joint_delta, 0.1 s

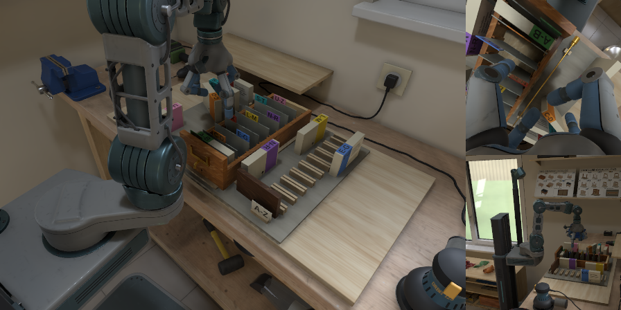R joints 46 -62 0 106 1 74 -54, 483 -30 161, -1 0 -100, 35 94 -1, 143, tips 0 -81 158, 21 0 124, 0 81 158, -21 0 124. Torso joints 576. Base. Camera -105 -494 604, 63 42 -65, 57 -82 2

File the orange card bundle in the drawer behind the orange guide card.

R451527579405502511569499t500500500i500500501m500500500r500500501 T501 B500500500
